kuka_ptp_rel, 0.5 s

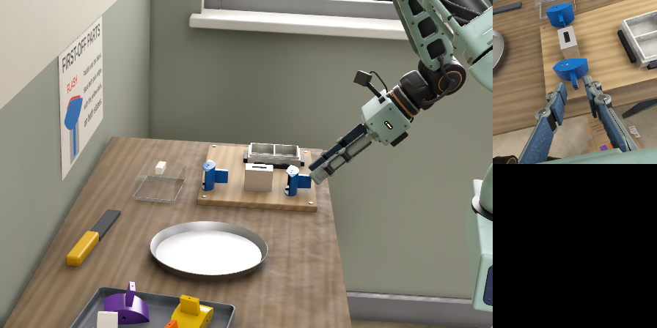R joints 25 48 -51 128 97 77 -154, 353 -310 882, 69 12 -71, 18 -98 0, 31. Torso joints 346. Base. Camera 215 1124 1427, 18 -92 -36, -98 -21 5

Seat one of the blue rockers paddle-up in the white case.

PTP_REL {A1 -0.43, A2 1.57, A3 2.03, A4 -0.87, A5 2.43, A6 -0.91, A7 0.00}
GRIP(0.0)
